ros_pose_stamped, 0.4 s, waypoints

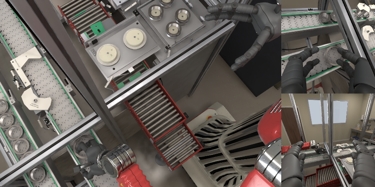R 322 130 455, 24 97 -6, 97 -24 -1, 126, tips 18 -74 147, 18 74 147, -18 74 147, -18 -74 147. L 329 610 95, 38 43 -82, 91 -34 24, 48, tips 18 32 147, 18 -32 146, -18 -32 146, -18 32 146. Camera 176 473 1042, 24 -15 -96, -57 -82 -1
right_pose: {position: {x: 0.3223, y: 0.1299, z: 0.4554}, orientation: {x: -0.577, y: -0.446, z: -0.536, w: 0.425}}
right_gripper: {position: 0.1261}
right_thumb: {thumb_x: 0.0184, thumb_y: -0.0738, thumb_z: 0.1467}
right_index: {index_x: 0.0184, index_y: 0.0737, index_z: 0.1467}
right_middle: {middle_x: -0.0184, middle_y: 0.0737, middle_z: 0.1467}
right_ring: {ring_x: -0.0184, ring_y: -0.0736, ring_z: 0.1467}
left_pose: {position: {x: 0.3292, y: 0.6096, z: 0.0946}, orientation: {x: -0.765, y: -0.572, z: -0.291, w: 0.061}}
left_gripper: {position: 0.0477}
left_thumb: {thumb_x: 0.0184, thumb_y: 0.0318, thumb_z: 0.1467}
left_index: {index_x: 0.0184, index_y: -0.0319, index_z: 0.1465}
left_middle: {middle_x: -0.0184, middle_y: -0.0319, middle_z: 0.1465}
left_ring: {ring_x: -0.0184, ring_y: 0.0319, ring_z: 0.1465}

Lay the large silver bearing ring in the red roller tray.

right_pose: {position: {x: 0.3221, y: 0.1302, z: 0.4957}, orientation: {x: -0.577, y: -0.446, z: -0.536, w: 0.425}}
left_pose: {position: {x: 0.3294, y: 0.6096, z: 0.0946}, orientation: {x: -0.765, y: -0.571, z: -0.292, w: 0.061}}
left_gripper: {position: 0.0480}
left_thumb: {thumb_x: 0.0184, thumb_y: 0.0317, thumb_z: 0.1467}
left_index: {index_x: 0.0184, index_y: -0.0322, index_z: 0.1459}
left_middle: {middle_x: -0.0184, middle_y: -0.0322, middle_z: 0.1459}
left_ring: {ring_x: -0.0184, ring_y: 0.0322, ring_z: 0.1459}
